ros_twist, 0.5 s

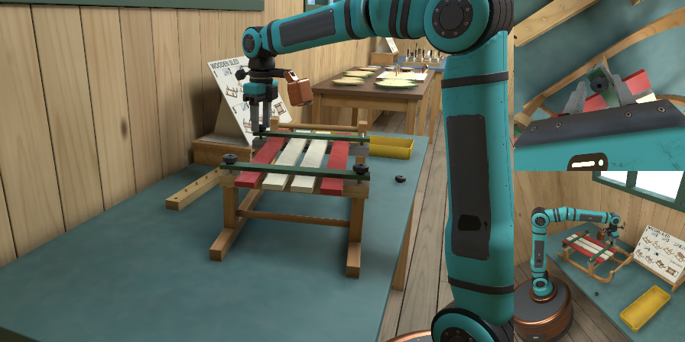R 610 -363 196, 0 0 -100, -28 -96 0, 48. Camera 275 813 482, 27 -91 -33, -96 -28 0

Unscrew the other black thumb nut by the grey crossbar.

twist: {linear: {x: -0.001, y: 0.001, z: 0.000}, angular: {x: 0.00, y: 0.00, z: 0.05}}
gripper: {position: 0.000}
